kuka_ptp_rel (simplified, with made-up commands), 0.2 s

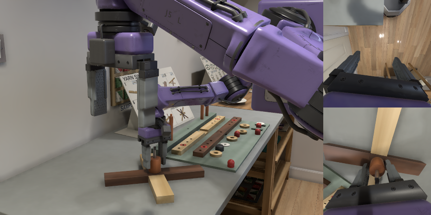R joints 45 9 111 84 -97 -115 132, 445 32 57, 0 0 -100, 49 87 0, 48. L joints 116 120 92 127 25 159 -164, 260 500 354, 0 0 -100, -98 21 0, 94. Torso joints 826. Base. Camera -23 935 490, 43 -87 -24, -90 -44 0

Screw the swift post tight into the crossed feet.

R: PTP_REL {A1 0.80, A2 0.23, A3 -0.92, A4 0.00, A5 0.52, A6 0.71, A7 -23.55}
L: PTP_REL {A1 -0.04, A2 -0.03, A3 0.06, A4 -0.02, A5 0.01, A6 0.04, A7 -0.02}
